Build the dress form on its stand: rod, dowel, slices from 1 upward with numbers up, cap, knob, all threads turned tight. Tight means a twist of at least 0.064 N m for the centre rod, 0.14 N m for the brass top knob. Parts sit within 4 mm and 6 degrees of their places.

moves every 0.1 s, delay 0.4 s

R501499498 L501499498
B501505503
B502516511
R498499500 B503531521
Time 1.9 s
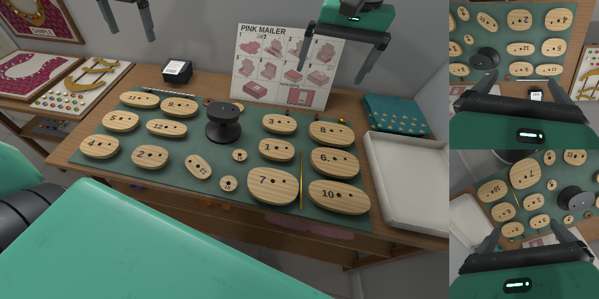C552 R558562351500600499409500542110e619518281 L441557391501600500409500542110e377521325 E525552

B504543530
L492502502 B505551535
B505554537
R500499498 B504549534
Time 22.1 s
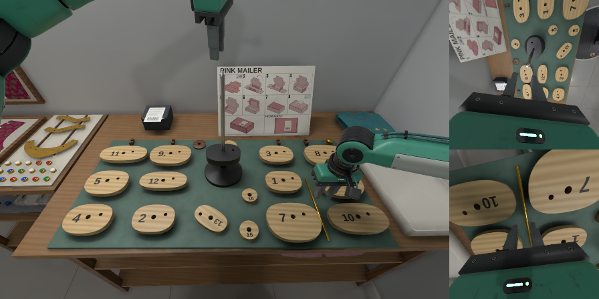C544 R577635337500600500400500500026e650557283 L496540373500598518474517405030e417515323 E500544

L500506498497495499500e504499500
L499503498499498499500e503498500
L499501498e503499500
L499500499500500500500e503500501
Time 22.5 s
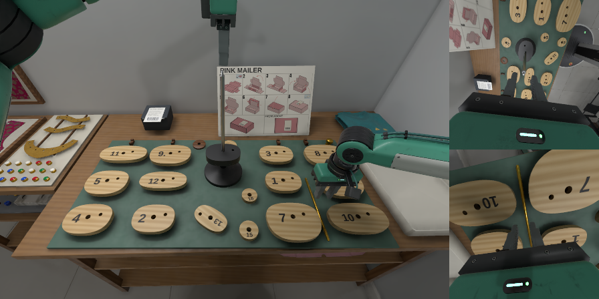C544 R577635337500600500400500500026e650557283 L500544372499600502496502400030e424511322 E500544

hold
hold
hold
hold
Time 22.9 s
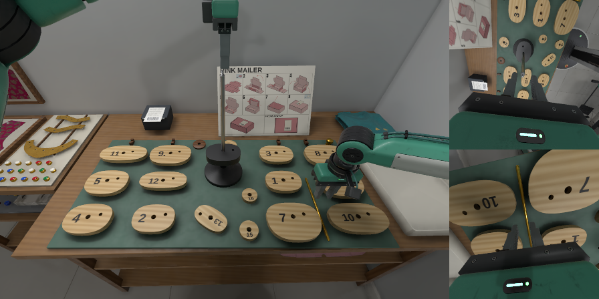C544 R577635337500600500400500500026e650557283 L501545372500600500500500400030e425510322 E500544

L498499498
L497499498
hold
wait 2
L497511500500500500496
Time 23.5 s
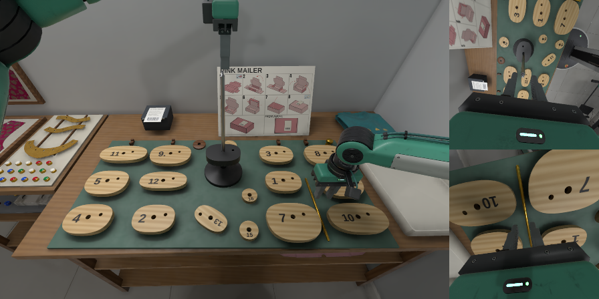C544 R577635337500600500400500500026e650557283 L501545372500600500500500400030e425510322 E500544

L495523501
L496528501
L497526499
L499515499
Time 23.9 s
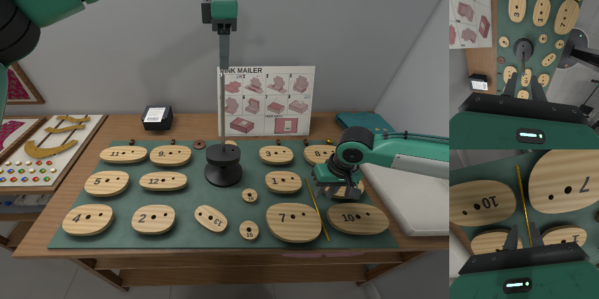C544 R577635337500600500400500500026e650557283 L500546372500600500500500400030e424510322 E500544

L499504498
hold
hold
L499499499500500500474
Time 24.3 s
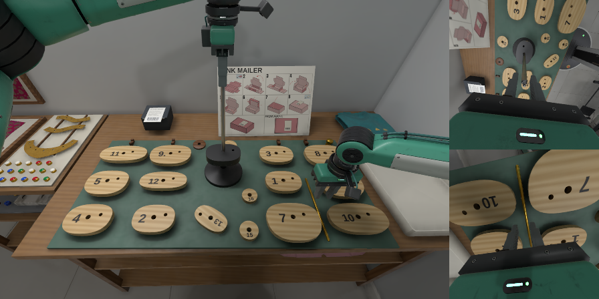C544 R577635337500600500400500500026e650557283 L499558373499600500500500400026e421516324 E500544

hold
hold
hold
hold
hold
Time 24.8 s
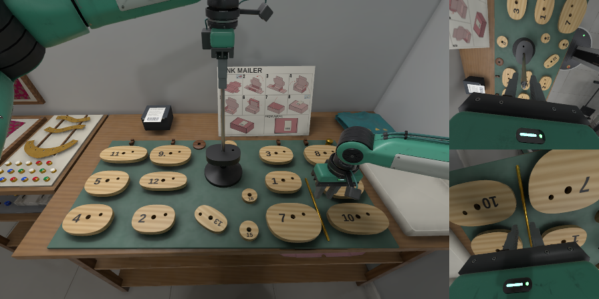C544 R577635337500600500400500500026e650557283 L499558373499600500500500400026e421516324 E500544

hold
hold
R497509500 L499499499500511499500e502502501
R494520501 L499499499500525499500
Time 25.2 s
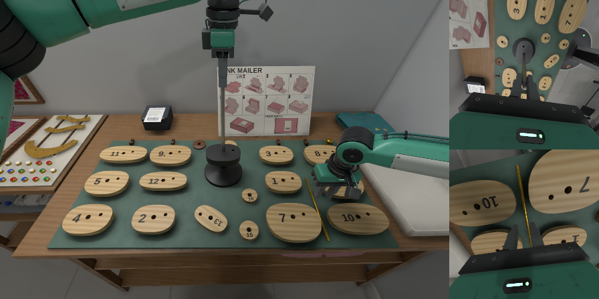C544 R577635337500600500400500500026e650557283 L499558373499600500500500400011e421516324 E500544

R495523501 L499499499500538499500
R497521501e495505509 L499499499499548499500e501510505
R498516499 L499499499499552499500
R499510499 L499499499499554499500
R500505499 L499499499499554499500e501510504
